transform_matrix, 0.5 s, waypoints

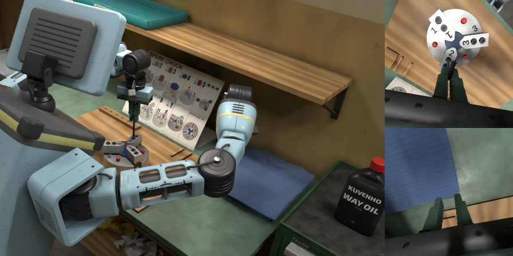R 600 -321 162, 0 -1 -100, -100 0 0, 22. L 475 3 193, 0 0 -100, -45 89 0, 6. Base. Camera -377 -901 893, 69 52 -50, 65 -75 11
right matrix: 0.005 -1.000 -0.003 0.600 -1.000 -0.005 -0.006 -0.321 0.006 0.003 -1.000 0.162; gripper: 0.022
left matrix: -0.891 -0.454 -0.001 0.475 -0.454 0.891 -0.001 0.003 0.002 -0.001 -1.000 0.193; gripper: 0.006
base: 0.000 0.000 0.000

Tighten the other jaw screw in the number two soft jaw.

left matrix: 0.088 -0.996 0.000 0.477 -0.996 -0.088 -0.001 0.001 0.001 0.000 -1.000 0.193; gripper: 0.000
